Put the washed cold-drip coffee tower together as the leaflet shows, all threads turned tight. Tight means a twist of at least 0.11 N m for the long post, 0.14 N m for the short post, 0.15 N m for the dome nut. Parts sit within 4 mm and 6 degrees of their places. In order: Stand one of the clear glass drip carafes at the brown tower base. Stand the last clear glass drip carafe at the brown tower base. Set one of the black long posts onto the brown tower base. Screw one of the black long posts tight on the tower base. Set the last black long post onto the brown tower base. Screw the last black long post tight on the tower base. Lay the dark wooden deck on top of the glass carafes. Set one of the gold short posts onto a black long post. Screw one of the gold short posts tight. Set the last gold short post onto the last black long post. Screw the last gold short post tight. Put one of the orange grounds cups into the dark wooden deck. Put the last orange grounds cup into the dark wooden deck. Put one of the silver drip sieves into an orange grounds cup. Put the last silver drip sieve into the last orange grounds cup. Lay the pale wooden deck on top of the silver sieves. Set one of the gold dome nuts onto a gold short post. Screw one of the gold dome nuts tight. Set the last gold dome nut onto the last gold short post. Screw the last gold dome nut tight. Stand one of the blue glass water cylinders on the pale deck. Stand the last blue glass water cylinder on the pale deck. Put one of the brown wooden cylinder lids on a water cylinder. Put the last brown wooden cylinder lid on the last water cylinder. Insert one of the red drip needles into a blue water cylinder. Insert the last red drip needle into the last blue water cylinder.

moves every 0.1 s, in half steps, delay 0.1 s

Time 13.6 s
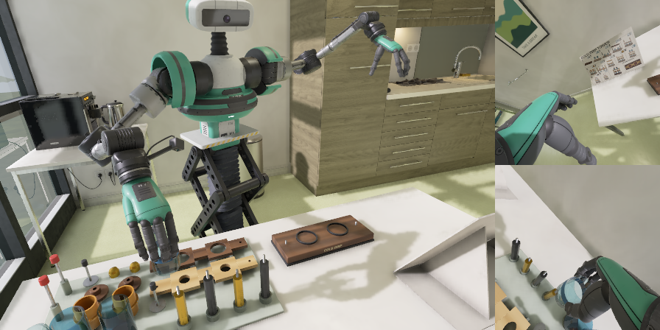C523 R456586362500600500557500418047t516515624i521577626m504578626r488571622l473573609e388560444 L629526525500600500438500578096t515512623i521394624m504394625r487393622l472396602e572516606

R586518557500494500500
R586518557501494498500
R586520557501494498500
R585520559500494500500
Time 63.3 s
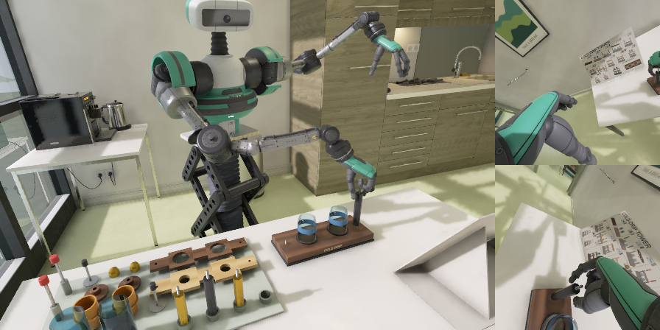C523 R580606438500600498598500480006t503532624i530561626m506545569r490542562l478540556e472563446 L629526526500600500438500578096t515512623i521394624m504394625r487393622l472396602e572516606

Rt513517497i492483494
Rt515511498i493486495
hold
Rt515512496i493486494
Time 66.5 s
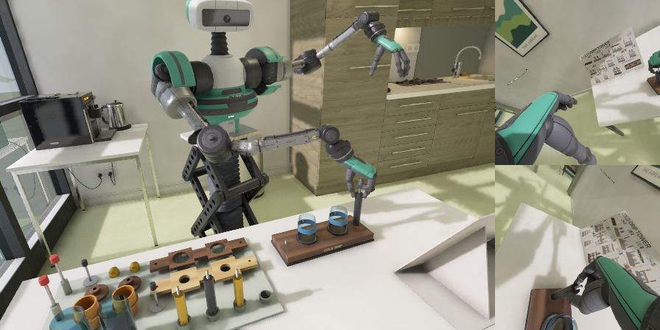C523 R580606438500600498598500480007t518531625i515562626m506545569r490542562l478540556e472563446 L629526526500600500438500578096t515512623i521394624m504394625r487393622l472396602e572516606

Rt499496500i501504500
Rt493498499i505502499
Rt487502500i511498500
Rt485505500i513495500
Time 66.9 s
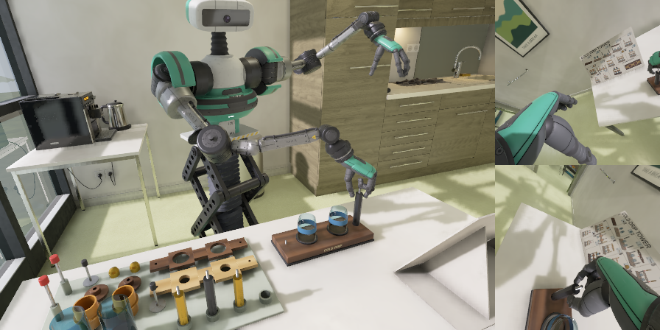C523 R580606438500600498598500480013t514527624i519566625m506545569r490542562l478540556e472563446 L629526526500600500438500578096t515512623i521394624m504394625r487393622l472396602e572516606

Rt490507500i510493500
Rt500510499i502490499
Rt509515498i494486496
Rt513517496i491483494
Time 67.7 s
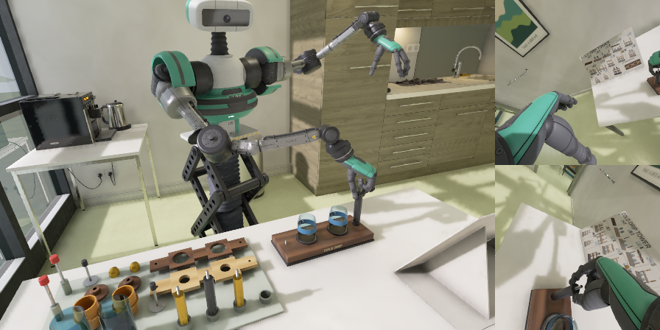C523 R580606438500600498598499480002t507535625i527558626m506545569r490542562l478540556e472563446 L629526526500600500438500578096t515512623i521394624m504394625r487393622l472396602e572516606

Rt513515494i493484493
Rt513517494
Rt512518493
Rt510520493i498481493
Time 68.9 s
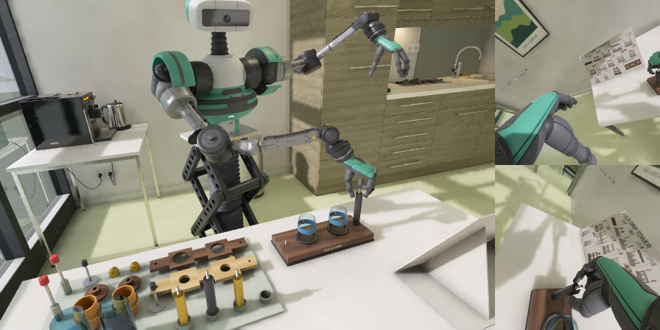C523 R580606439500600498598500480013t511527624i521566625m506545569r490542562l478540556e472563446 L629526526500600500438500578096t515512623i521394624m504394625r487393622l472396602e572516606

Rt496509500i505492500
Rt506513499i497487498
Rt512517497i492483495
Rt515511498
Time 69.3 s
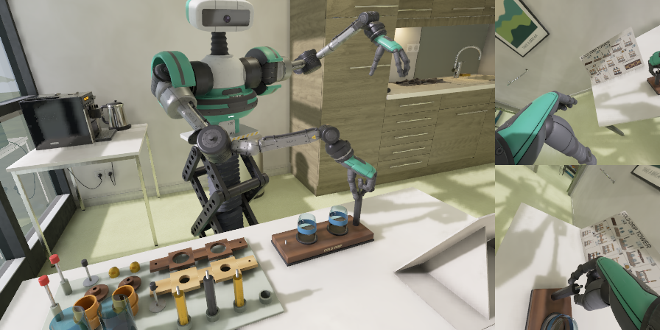C523 R580606438500600498598500480000t504536624i529557626m506545569r490542562l478540556e472563446 L629526526500600500438500578096t515512623i521394624m504394625r487393622l472396602e572516606

hold
Rt514511497i493486494
Rt514513495
Rt514515495i493485493
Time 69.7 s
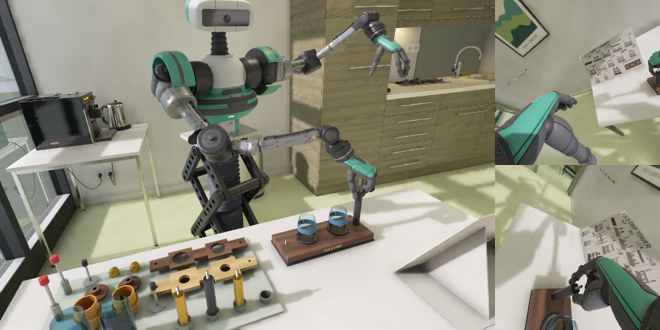C523 R580606438500600498598499480003t507534625i526559626m506545569r490542562l478540556e472563446 L629526526500600500438500578096t515512623i521394624m504394625r487393622l472396602e572516606

Rt513516494
Rt512518493i495483492
Rt511519493i496482493
hold
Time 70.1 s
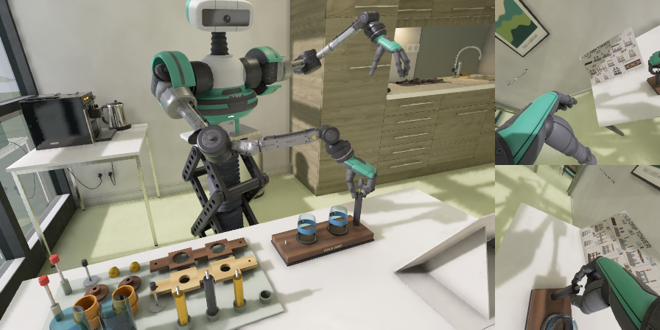C523 R580606438500600498598500480007t513532625i520562626m506545569r490542562l478540556e472563446 L629526526500600500438500578096t515512623i521394624m504394625r487393622l472396602e572516606

Rt504500500i497500500
Rt502497500i498502500
Rt501496499i499504499
Rt499497499i502503499
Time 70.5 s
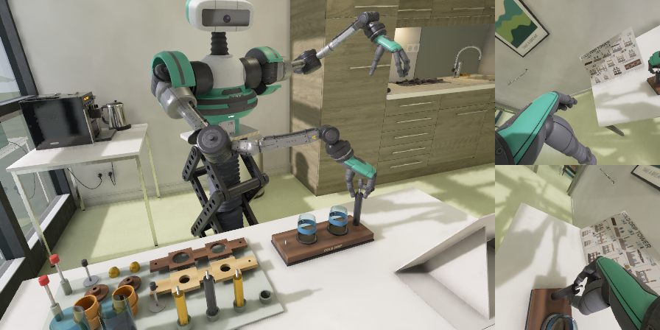C523 R580606438500600498598500480010t518529625i515564626m506545569r490542562l478540556e472563446 L629526526500600500438500578096t515512623i521394624m504394625r487393622l472396602e572516606

Rt492499500i507501500
Rt487502500i512498500
Rt486506500i513494500
Rt492508500i508493500
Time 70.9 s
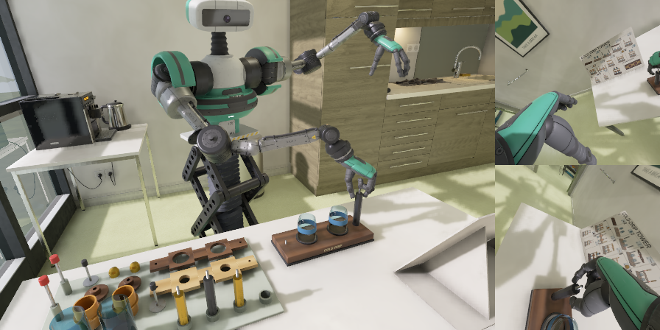C523 R580606438500600498598500480012t508528624i525565626m506545569r490542562l478540556e472563446 L629526526500600500438500578096t515512623i521394624m504394625r487393622l472396602e572516606

Rt501511499i499489498
Rt510515498i493484496
Rt513516497i492483494
Rt514511498i493487495
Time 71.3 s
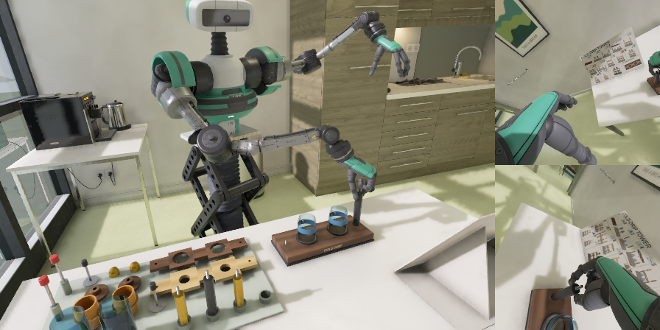C523 R580606438500600498598500480000t504536624i528557626m506545569r490542562l478540556e472563446 L629526526500600500438500578096t515512623i521394624m504394625r487393622l472396602e572516606

Rt514511497i493487494
Rt514512496
Rt514514495
Rt513516494i495484493
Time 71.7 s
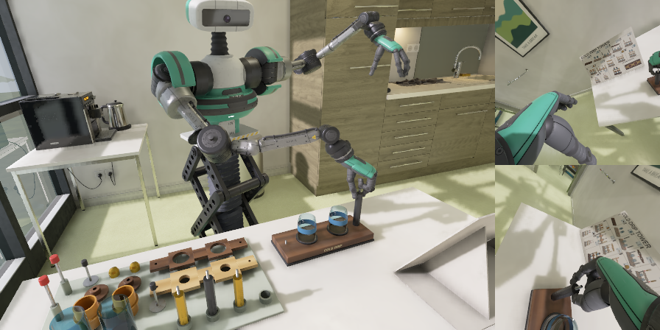C523 R580606438500600498598500480004t509533625i525560626m506545569r490542562l478540556e472563446 L629526526500600500438500578096t515512623i521394624m504394625r487393622l472396602e572516606

Rt512517494
Rt511518493i495482493
Rt510519493
hold
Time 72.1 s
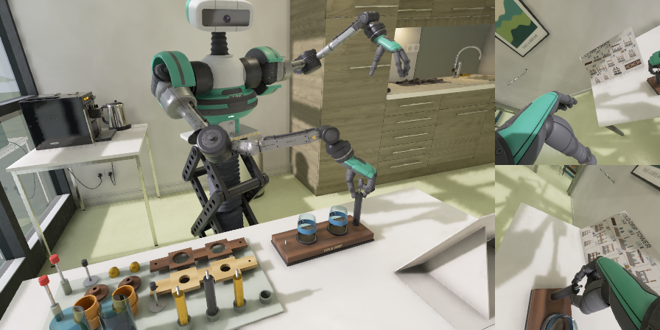C523 R580606438500600498598499480007t514531625i519562626m506545569r490542562l478540556e472563446 L629526526500600500438500578096t515512623i521394624m504394625r487393622l472396602e572516606

Rt503499500i497501500
Rt502496500i498504500
Rt500496499i499504499
Rt495498499i504503499
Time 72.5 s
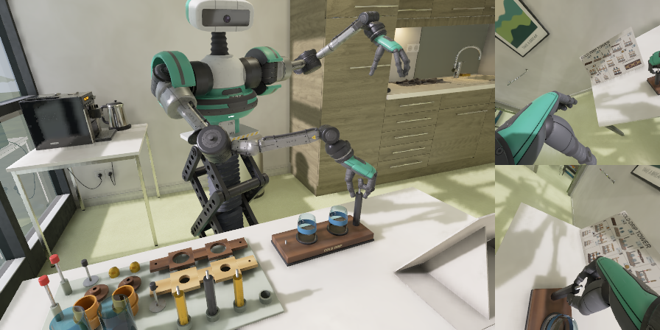C523 R580606438500600498598500480011t518529625i515565626m506545569r490542562l478540556e472563446 L629526526500600500438500578096t515512623i521394624m504394625r487393622l472396602e572516606

Rt488501500i510499500
Rt485505500i513496500
Rt489507500i511493500
Rt498509500i504491499
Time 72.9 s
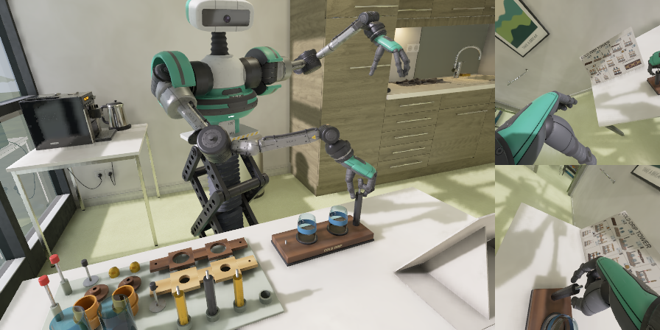C523 R580606438500600498598500480009t505530624i527564626m506545569r490542562l478540556e472563446 L629526526500600500438500578096t515512623i521394624m504394625r487393622l472396602e572516606

Rt507514499i495486497
Rt512517497i491483494
Rt515511498i493486495
Rt515511497i494487495
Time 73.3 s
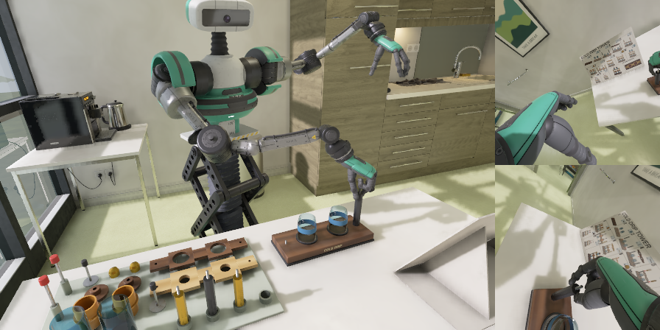C523 R580606439500600498598500480000t504536625i527558626m506545569r490542562l478540556e472563446 L629526526500600500438500578096t515512623i521394624m504394625r487393622l472396602e572516606

hold
Rt514513495i494485493
Rt513515494i494484493
Rt513517494i494484493
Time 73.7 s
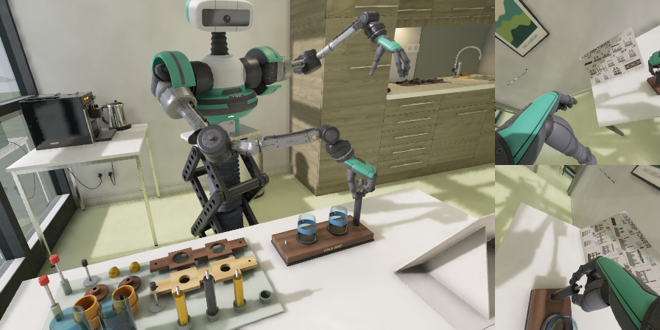C523 R580606438500600498598500480004t509533625i526559626m506545569r490542562l478540556e472563446 L629526526500600500438500578096t515512623i521394624m504394625r487393622l472396602e572516606

Rt512518494i494483493
Rt512519493
hold
Rt504500499i497500499
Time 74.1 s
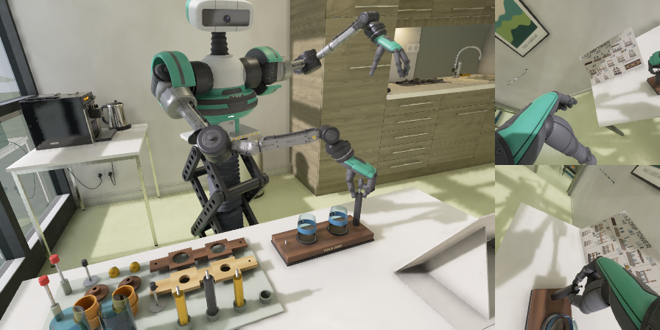C523 R580606438500600498598499480007t516531625i518562626m506545569r490542562l478540556e472563446 L629526526500600500438500578096t515512623i521394624m504394625r487393622l472396602e572516606

Rt501497499i497503499
Rt501496500i498504500
Rt497497500i502503500
Rt491499500i508501500
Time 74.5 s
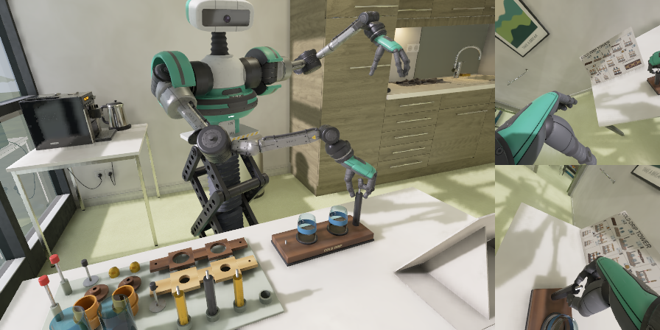C523 R580606438500600498598500480012t518528624i515565626m506545569r490542562l478540556e472563446 L629526526500600500438500578096t515512623i521394624m504394625r487393622l472396602e572516606

Rt486503500i513497500
Rt486506500i513494500
Rt493508500i506492500
Rt504513499i498488498
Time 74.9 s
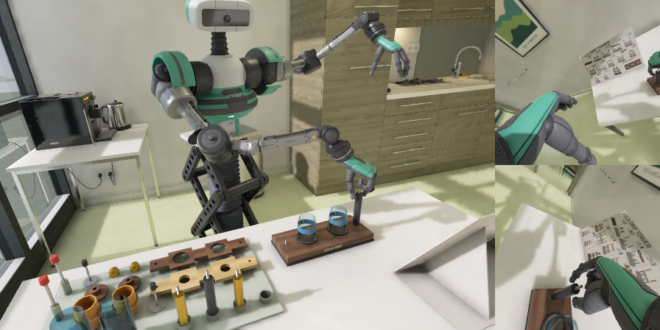C523 R580606438500600498598500480008t503531625i530562626m506545569r490542562l478540556e472563446 L629526526500600500438500578096t515512623i521394624m504394625r487393622l472396602e572516606

Rt511517497i492484495
Rt513516496i492483493
Rt514511498i493487495
Rt515511497
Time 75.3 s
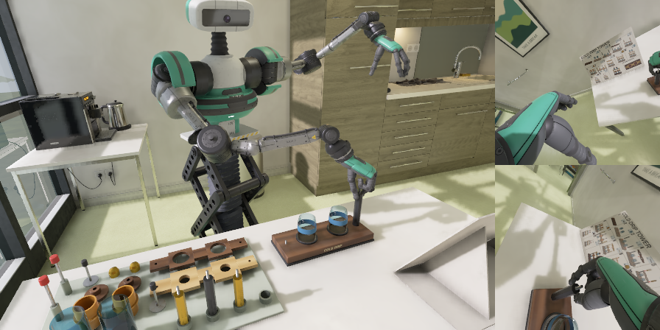C523 R580606439500600498598500480000t505537624i528558626m506545569r490542562l478540556e472563446 L629526526500600500438500578096t515512623i521394624m504394625r487393622l472396602e572516606

Rt515512496i494486494
Ri494485493
Rt512516494i494484493
Rt512518493
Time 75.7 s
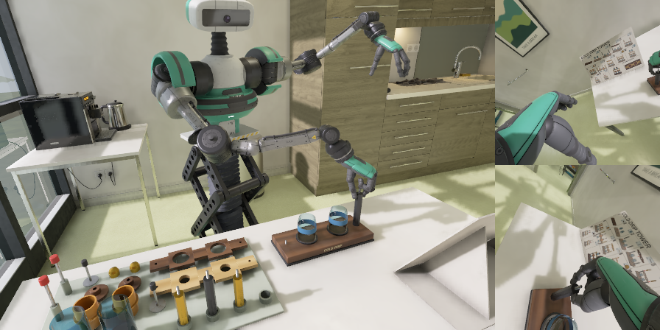C523 R580606438500600498598500480005t510532625i523561626m506545569r490542562l478540556e472563446 L629526525500600500438500578096t515512623i521394624m504394625r487393622l472396602e572516606

Ri497482493
hold
Rt508520493
Rt502498500i498502500
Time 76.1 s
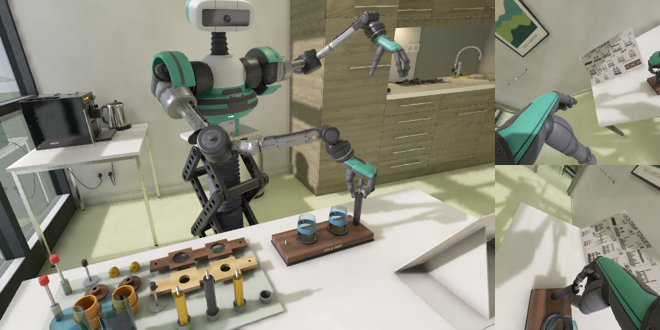C523 R580606438500600498598500480007t517531625i516562626m506545569r490542562l478540556e472563446 L629526525500600500438500578096t515512623i521394624m504394625r487393622l472396602e572516606

Rt501495500i498505500
Rt499496499i500504499
Rt494498499i506502499
Rt488502500i512498500
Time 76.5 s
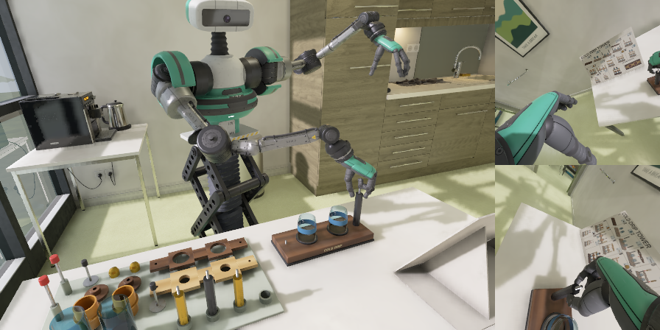C523 R580606439500600498598500480013t518527624i516566625m506545569r490542562l478540556e472563446 L629526526500600500438500578096t515512623i521394624m504394625r487393622l472396602e572516606

Rt485506500i513495500
Rt490507500i509493500
Rt499510499i501490499
Rt509514498i495486497
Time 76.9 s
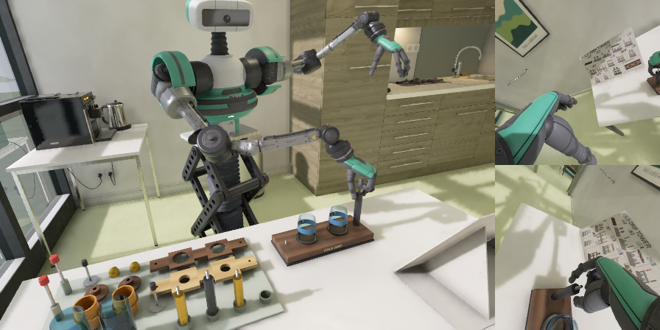C523 R580606438500600498598500480005t503533624i530560625m506545569r490542562l478540556e472563446 L629526526500600500438500578096t515512623i521394624m504394625r487393622l472396602e572516606

Rt513517496i492483494
Rt515511498i493486495
hold
Rt514512497i493486494
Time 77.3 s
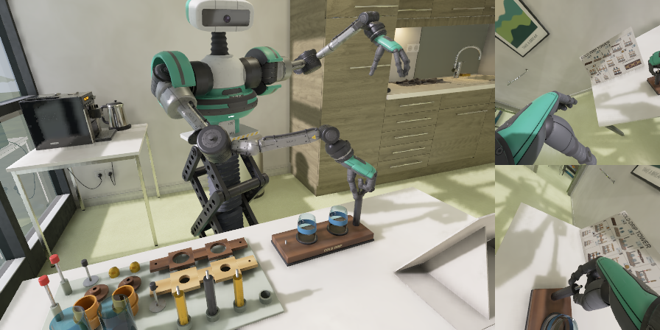C523 R580606438500600498598499480001t506536624i528558626m506545569r490542562l478540556e472563446 L629526526500600500438500578096t515512623i521394624m504394625r487393622l472396602e572516606

Rt514514495i493485493
Ri493484492
Rt513516494i493484493
Rt512518493
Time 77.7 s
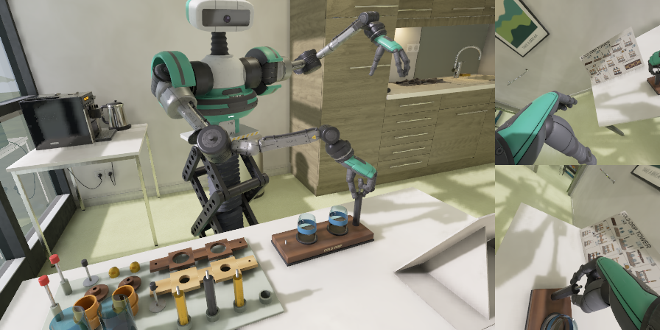C523 R580606438500600498598500480005t510533625i523561626m506545569r490542562l478540556e472563446 L629526526500600500438500578096t515512623i521394624m504394625r487393622l472396602e572516606

Rt511519493
hold
Rt503499500i498501500
Rt501496500i498504500
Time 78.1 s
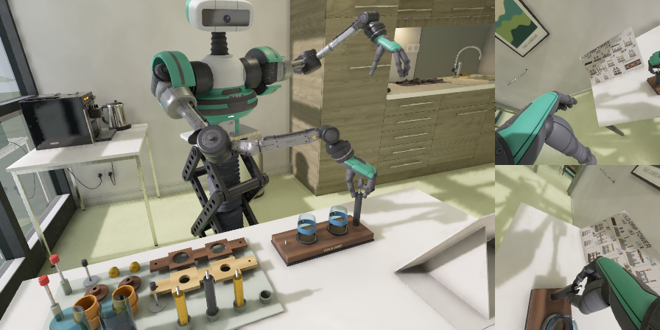C523 R580606438500600498598500480007t518531625i517562626m506545569r490542562l478540556e472563446 L629526525500600500438500578096t515512623i521394624m504394625r487393622l472396602e572516606

Rt500496499
Rt496497499i503503499
Rt490500500i509500500
Rt486504500i513496500
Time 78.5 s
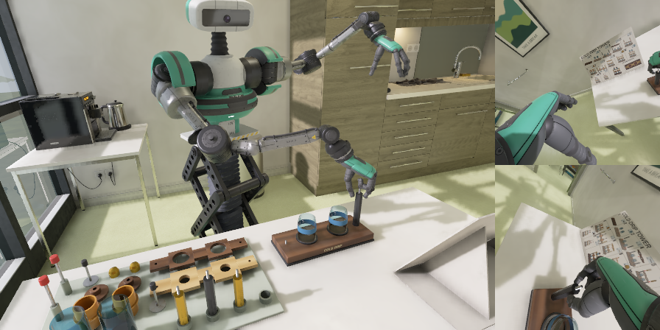C523 R580606439500600498598500480013t516527624i517566625m506545569r490542562l478540556e472563446 L629526526500600500438500578096t515512623i521394624m504394625r487393622l472396602e572516606

Rt487507500i512494500
Rt495509500i505492499
Rt506513499i497487497
Rt512517497i492483495
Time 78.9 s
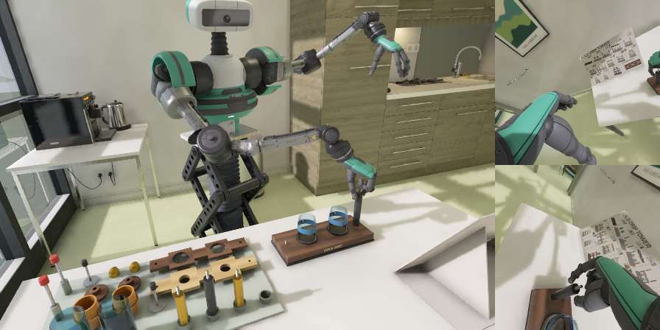C523 R580606438500600498598500480002t503535624i530559625m506545569r490542562l478540556e472563446 L629526526500600500438500578096t515512623i521394624m504394625r487393622l472396602e572516606

Rt515511498
Ri493487495
Rt514511497
Rt514513495i493486493
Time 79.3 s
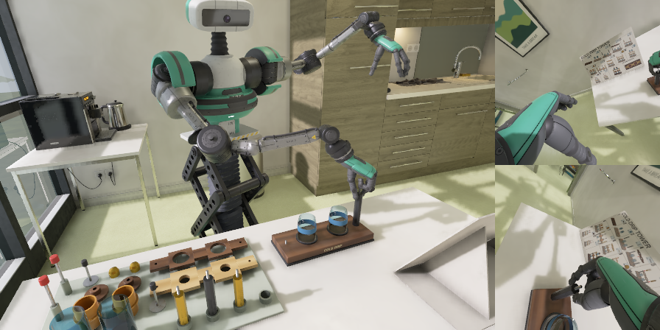C523 R580606438500600498598499480001t507535625i527558626m506545569r490542562l478540556e472563446 L629526526500600500438500578096t515512623i521394624m504394625r487393622l472396602e572516606

Rt514515495i493485493
Rt514516494
Rt514517494i495484493
Rt514518493
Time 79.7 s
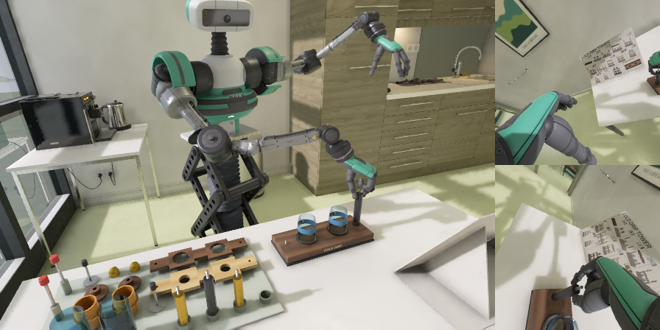C523 R580606439500600498598499480004t507533624i522560626m506545569r490542562l478540556e472563446 L629526526500600500438500578096t515512623i521394624m504394625r487393622l472396602e572516606

hold
Rt511517494i499483494
Rt510510497i498491497
Rt510499500i497501499
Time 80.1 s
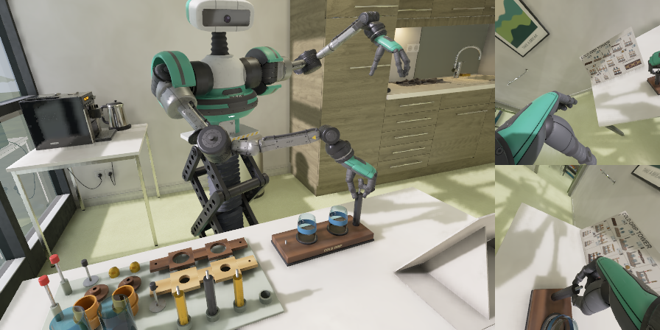C523 R580606438500600498598499480006t509532624i518561626m506545569r490542562l478540556e472563446 L629526526500600500438500578096t515512623i521394624m504394625r487393622l472396602e572516606

Rt509494501i497505500
hold
Rt502497500
Ri501501500
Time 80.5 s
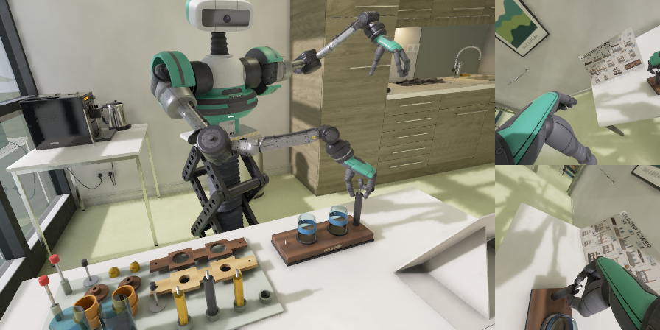C523 R580606438500600498598500480013t518527624i515566626m506545569r490542562l478540556e472563446 L629526526500600500438500578096t515512623i521394624m504394625r487393622l472396602e572516606

Ri501501500
Ri499500500
Rt498500500i499501500m500499504r500500502l500500501
R500500500t497500500l501499503
Rt498499500m500499504
